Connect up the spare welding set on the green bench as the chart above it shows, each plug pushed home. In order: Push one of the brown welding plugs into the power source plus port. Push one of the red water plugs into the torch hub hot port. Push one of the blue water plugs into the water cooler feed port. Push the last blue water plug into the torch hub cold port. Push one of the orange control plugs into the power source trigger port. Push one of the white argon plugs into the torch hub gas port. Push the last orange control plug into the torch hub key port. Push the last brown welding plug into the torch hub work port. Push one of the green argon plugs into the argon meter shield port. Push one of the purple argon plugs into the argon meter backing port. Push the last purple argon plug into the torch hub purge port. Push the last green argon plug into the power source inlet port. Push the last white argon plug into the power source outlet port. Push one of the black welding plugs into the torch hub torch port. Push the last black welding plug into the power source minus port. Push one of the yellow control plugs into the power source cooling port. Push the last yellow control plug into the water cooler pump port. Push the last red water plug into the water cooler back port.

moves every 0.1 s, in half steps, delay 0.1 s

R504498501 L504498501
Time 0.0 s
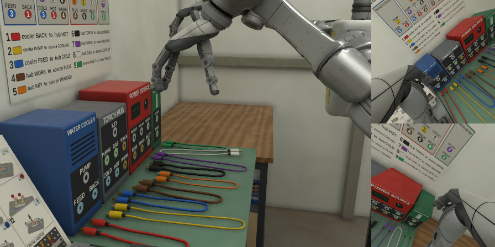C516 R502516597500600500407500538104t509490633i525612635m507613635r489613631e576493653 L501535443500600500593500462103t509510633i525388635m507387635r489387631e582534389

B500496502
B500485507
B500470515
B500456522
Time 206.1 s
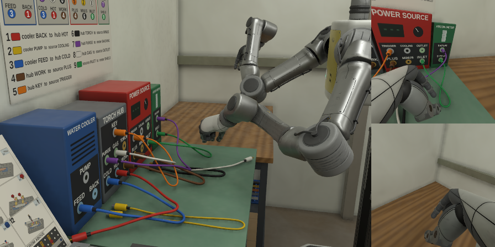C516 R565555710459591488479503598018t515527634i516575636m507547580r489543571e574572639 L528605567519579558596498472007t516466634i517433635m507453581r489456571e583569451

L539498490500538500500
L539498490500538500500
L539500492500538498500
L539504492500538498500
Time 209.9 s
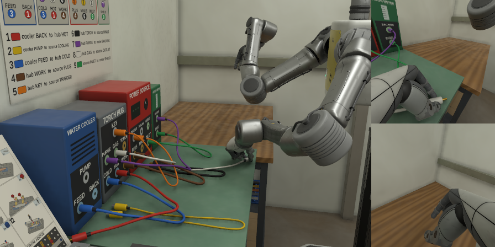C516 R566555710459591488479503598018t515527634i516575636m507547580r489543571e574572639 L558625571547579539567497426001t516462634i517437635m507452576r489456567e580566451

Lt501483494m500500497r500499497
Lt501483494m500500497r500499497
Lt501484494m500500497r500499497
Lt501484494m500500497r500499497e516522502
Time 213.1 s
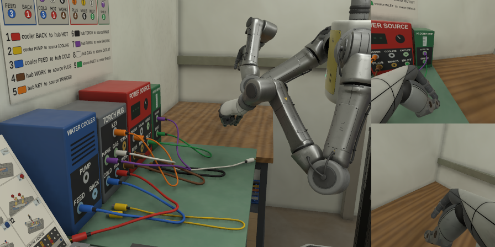C516 R566555710459591488479503598018t515527634i516575636m507547580r489543571e574572639 L545595579524579556594497465000t517461633i518438636m506453577r489457569e606610491

L503530465500536500500i498494500m500500502
L503530465500536500500t500501501
L505530467500536500500
L505528467500536500500t500499501
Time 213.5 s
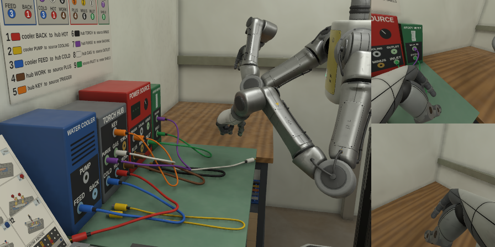C516 R566555710459591488479503598018t515527634i516575636m507547580r489543571e574572639 L546602571537580548581498442011t515469634i516430636m507453580r489457571e604604478

L503528467500536500500e479474465
L503530465500536500500t500499500
L505530467500538500500t500499500
L504524473500530500500
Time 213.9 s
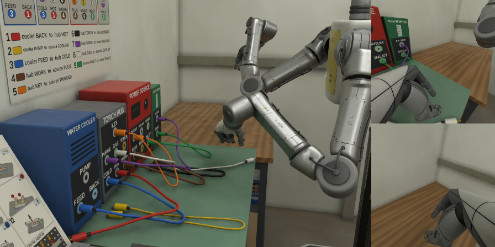C516 R565555710459591488479503598018t515527634i516575636m507547580r489543571e574572639 L547609563549580535560498420010t515468634i516430636m507453580r489457571e600599471

L502510486500516500500t500499500
hold
hold
hold
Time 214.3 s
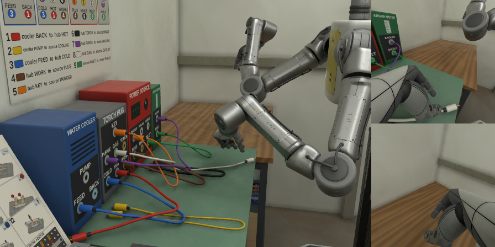C516 R565555710459591488479503598018t515527634i516575636m507547580r489543571e574572639 L548611561552579532554498416009t516467634i516430636m507453580r489457571e598597470

L520516513498498500500
L540532525
L548538527
L544536524
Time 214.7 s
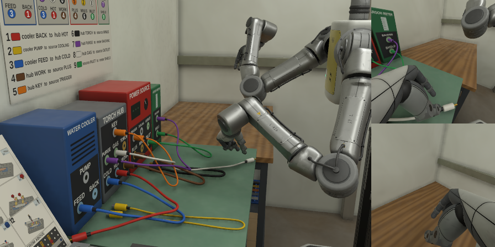C516 R565555710459591488479503598018t515527634i516575636m507547580r489543571e574572639 L552615564552580531555497417009t516467634i516430636m507453580r489457571e604600471

L531538518500498502500
L518536514
L507530509
L501524506
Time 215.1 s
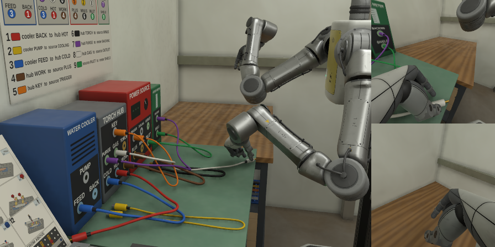C516 R566555710459591488479503598018t515527634i516575636m507547580r489543571e574572639 L558623568551580532556498417009t516467634i516430636m507453580r489457571e609603473

L500512502
L502506500i500499500
hold
Li499500500
